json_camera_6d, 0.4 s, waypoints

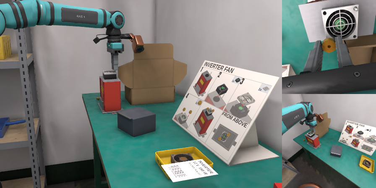R -129 -132 1297, 0 97 25, -37 -23 90, 24. Camera 411, 0 -97 -25
{"arm": {"position": [-0.129, -0.132, 1.297], "rotation": [-0.930, 0.097, -0.354, -0.367, -0.235, 0.900], "gripper": 0.024}}

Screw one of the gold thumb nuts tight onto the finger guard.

{"arm": {"position": [-0.131, -0.124, 1.299], "rotation": [-0.930, 0.098, -0.355, -0.368, -0.236, 0.899], "gripper": 0.014}}
